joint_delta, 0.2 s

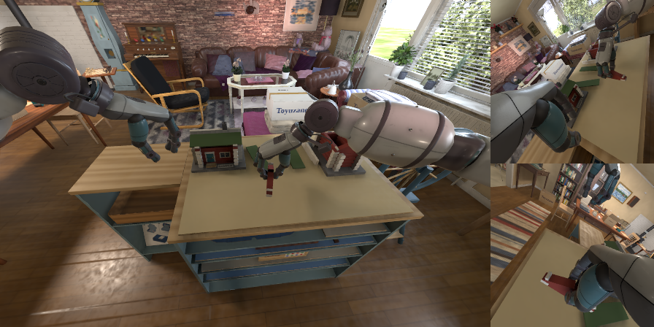R joints 99 59 -76 116 97 -59 -24, 620 -142 986, 0 0 -100, 23 97 0, 15, tips 21 40 153, 29 75 155, 5 75 155. L joints 114 66 -73 127 84 -68 23, 601 175 1133, 0 0 -100, -76 65 0, 31, tips 21 -32 153, 30 -83 155, 6 -83 155. Torso joints 453. Base. Head -6 42. Camera 213 -9 1416, 74 -8 -67, -11 -99 0

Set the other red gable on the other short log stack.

R515529503473493506541485t501518495i500488496m501495498 L500500500500500500500501t500501500i500500500m500500500 B500500500
